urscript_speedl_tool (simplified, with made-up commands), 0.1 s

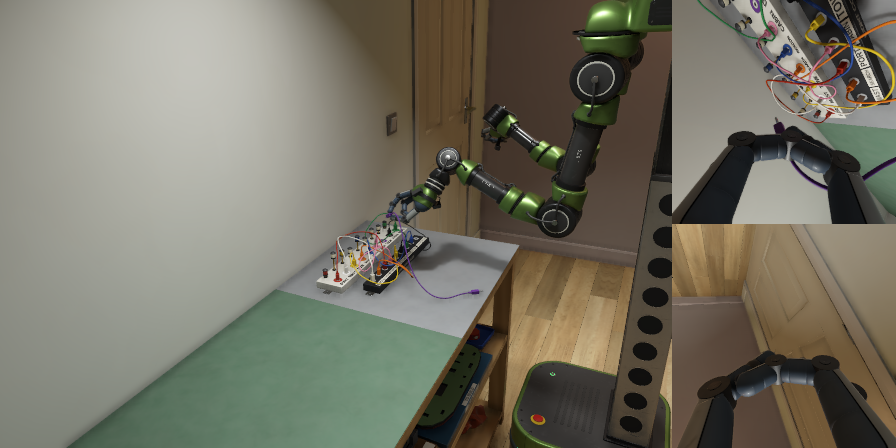R 609 560 2145, -14 52 84, -96 -28 1, 0, tips 0 -18 146, 12 -22 97, -12 20 146. L 142 614 1520, -76 57 33, 3 53 -84, 0, tips 0 9 146, 12 21 97, -12 -10 144. Base. Camera 1624, -3 39 92, 100 7 0

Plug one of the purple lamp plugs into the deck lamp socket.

right: speedl(in_tool([0.000, 0.000, 0.000, 0.00, 0.00, 0.00]), a=5)
right: rq_move(254)
right: set_thumb([0.000, 0.000, 0.000])
right: set_index([0.000, 0.000, 0.000])
right: set_middle([0.000, 0.000, 0.000])
left: speedl(in_tool([0.049, -0.147, 0.050, -0.05, 0.32, 0.66]), a=5)
left: rq_move(255)
left: set_thumb([0.000, 0.000, 0.000])
left: set_index([0.000, 0.000, 0.000])
left: set_middle([0.000, 0.000, 0.000])
set_base([0.000, 0.000, 0.00])
